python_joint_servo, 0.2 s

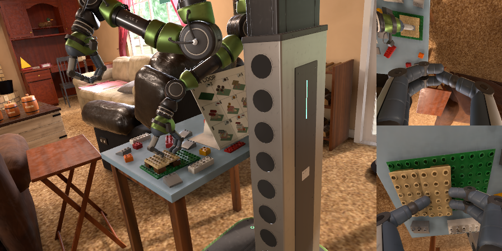R joints -69 11 55 23 -28 147, 229 228 37, 0 1 -100, -7 -100 -1, 29, tips 0 -23 129, 12 23 131, -12 23 131. L joints 30 -16 135 -34 -96 -131, 299 418 341, 0 0 -100, 0 100 0, 0, tips 0 4 127, 12 -2 129, -12 -2 129. Torso joints 797. Base. Camera -550 734 462, 74 -59 -33, -65 -75 -13
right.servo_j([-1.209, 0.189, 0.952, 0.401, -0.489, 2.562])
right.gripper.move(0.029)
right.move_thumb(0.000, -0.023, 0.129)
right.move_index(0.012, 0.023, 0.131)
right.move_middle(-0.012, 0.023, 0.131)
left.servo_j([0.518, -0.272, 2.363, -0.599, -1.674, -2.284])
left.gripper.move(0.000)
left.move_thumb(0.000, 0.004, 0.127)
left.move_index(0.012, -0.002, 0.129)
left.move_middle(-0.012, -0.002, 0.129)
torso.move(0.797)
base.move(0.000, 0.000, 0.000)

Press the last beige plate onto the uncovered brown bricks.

right.servo_j([-1.211, 0.195, 0.941, 0.401, -0.485, 2.563])
right.gripper.move(0.014)
right.move_thumb(0.000, -0.012, 0.124)
right.move_index(0.012, 0.015, 0.128)
right.move_middle(-0.012, 0.015, 0.128)
left.move_thumb(0.000, -0.001, 0.124)
left.move_index(0.012, 0.002, 0.127)
left.move_middle(-0.012, 0.002, 0.127)
